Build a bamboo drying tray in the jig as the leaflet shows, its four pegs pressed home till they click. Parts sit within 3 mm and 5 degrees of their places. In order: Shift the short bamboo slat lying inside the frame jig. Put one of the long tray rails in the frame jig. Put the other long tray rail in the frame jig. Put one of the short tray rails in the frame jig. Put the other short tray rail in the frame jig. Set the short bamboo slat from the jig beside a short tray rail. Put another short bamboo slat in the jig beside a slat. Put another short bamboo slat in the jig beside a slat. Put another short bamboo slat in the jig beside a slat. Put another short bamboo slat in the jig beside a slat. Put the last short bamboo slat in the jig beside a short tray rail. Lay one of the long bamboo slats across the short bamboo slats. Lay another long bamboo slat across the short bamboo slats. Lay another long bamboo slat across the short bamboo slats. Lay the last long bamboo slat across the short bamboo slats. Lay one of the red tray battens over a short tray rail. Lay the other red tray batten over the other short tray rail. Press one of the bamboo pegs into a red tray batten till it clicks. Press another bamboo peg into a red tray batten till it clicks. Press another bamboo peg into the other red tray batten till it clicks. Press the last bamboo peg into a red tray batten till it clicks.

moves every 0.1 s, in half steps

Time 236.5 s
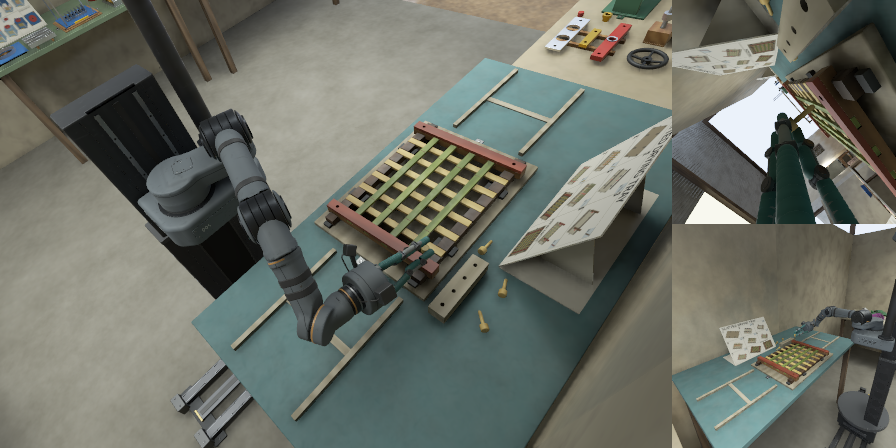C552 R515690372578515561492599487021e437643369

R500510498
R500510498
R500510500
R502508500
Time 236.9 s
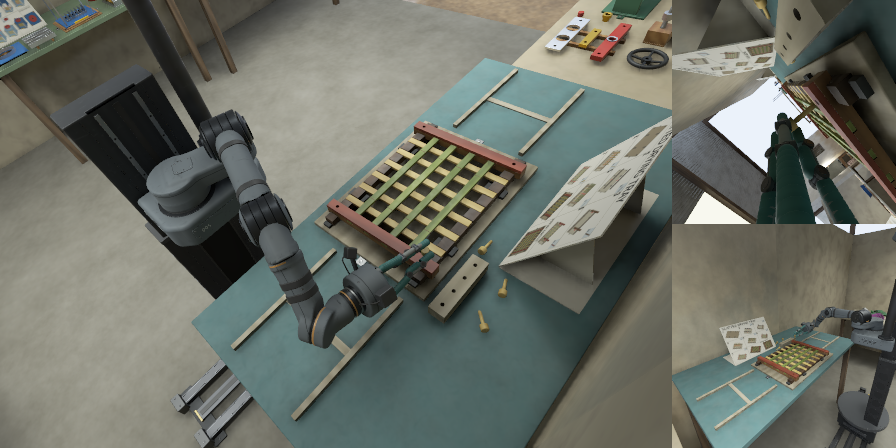C552 R515692372578515561492599487021e438645368

R502506500
R500506500
R498506500
R500506500
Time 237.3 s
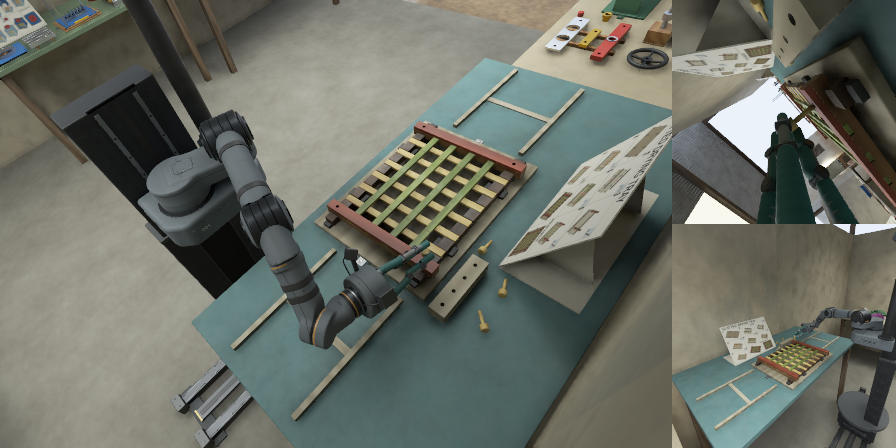C552 R515694372578515561492599487021e438646368

R500506500
R500506500
R500506500
hold
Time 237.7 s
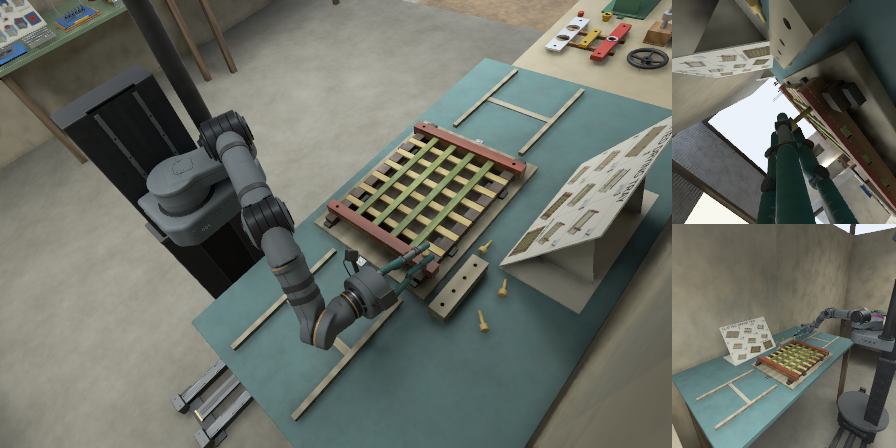C552 R515695372578515561492599487021e438647367

hold
hold
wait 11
R498502500
hold
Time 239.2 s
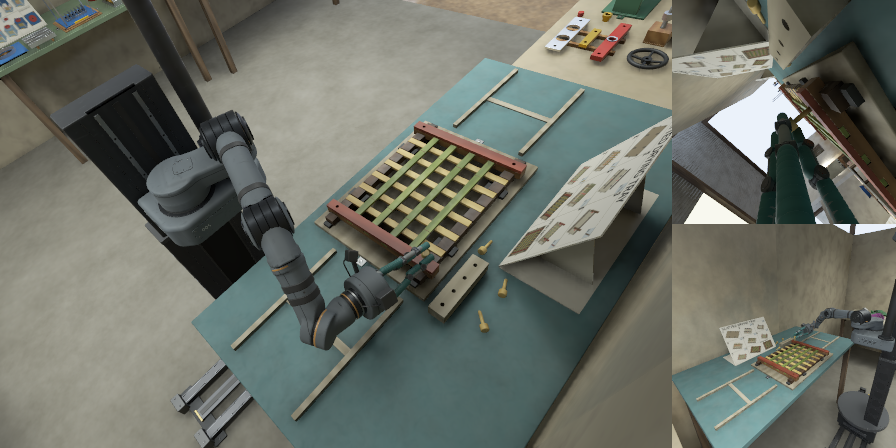C552 R515695372578515561492599486021e438647367

R498502500
R500504500
R500506500
R500508500
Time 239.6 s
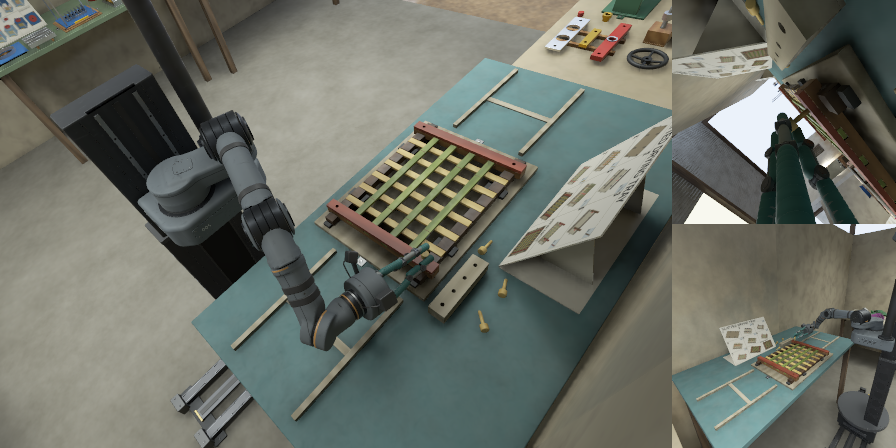C552 R515696372578515561492599487021e438647367

R500508500
R500510500
R500512500
R500516502
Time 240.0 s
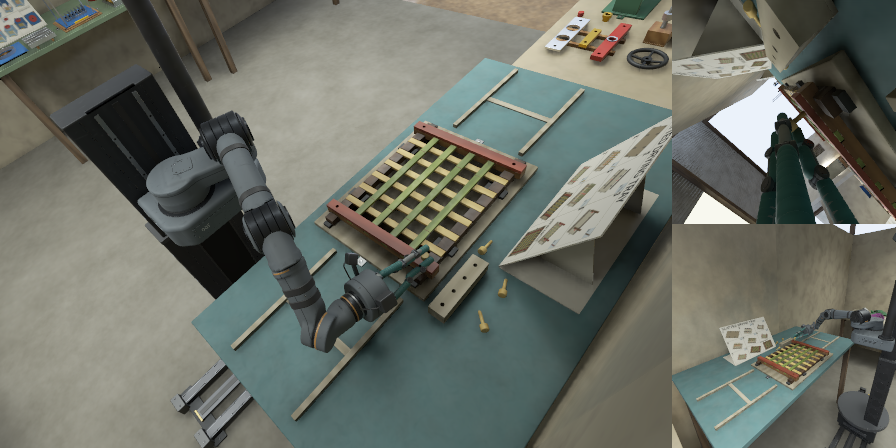C552 R515698372578514561493599487021e438649367

R502516502e498512504
R500514500e498514502
R500516500
R500520502
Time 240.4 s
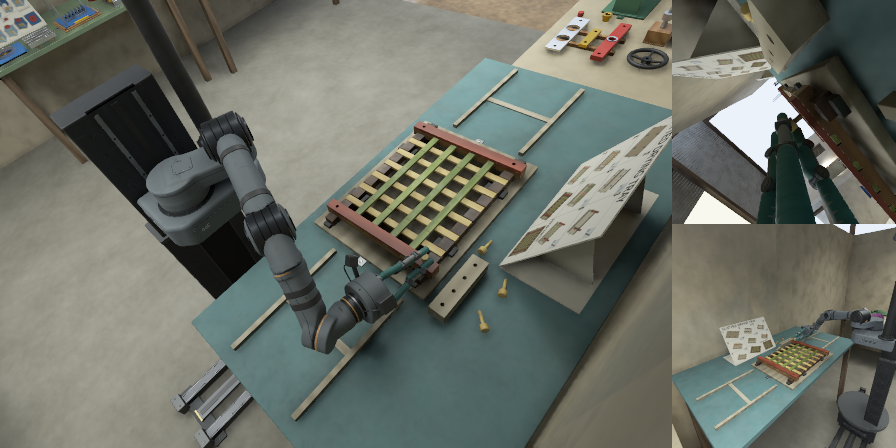C552 R515699372578513561493599487021e438651367

R502524502
R502526502
R502524502
R500522502
